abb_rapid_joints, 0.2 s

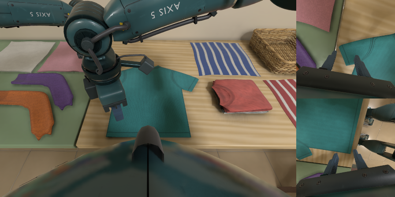R joints 113 -1 -101 103 -69 75 -14, 313 84 116, 0 0 -100, -92 -38 0, 43. L joints 106 31 -119 81 -73 73 -135, 535 186 56, -1 1 -100, 1 -100 -1, 52. Torso joints 304. Base. Head 0 52. Camera 104 0 425, 62 0 -79, 0 -100 0
T_ROB_R: MoveAbsJ [113.4,-0.7,-101.4,102.8,-68.9,74.6,-14.4], vmax, fine, tool0;
T_ROB_R: g_MoveTo 43.5;
T_ROB_L: MoveAbsJ [106.3,30.6,-118.9,81.4,-72.7,73.5,-134.9], vmax, fine, tool0;
T_ROB_L: g_MoveTo 52.1;
Set_torso [304.0];
Set_base [0.0,0.0,0.0];
Set_head [-0.1,51.9];

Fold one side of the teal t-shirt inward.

T_ROB_R: MoveAbsJ [112.8,-3.1,-102.9,101.7,-69.4,72.7,-7.1], vmax, fine, tool0;
T_ROB_R: g_MoveTo 40.5;
T_ROB_L: MoveAbsJ [105.7,30.4,-119.0,81.2,-73.0,73.0,-134.8], vmax, fine, tool0;
T_ROB_L: g_MoveTo 47.1;
Set_base [-0.2,-0.2,0.0];
Set_head [0.0,51.9];
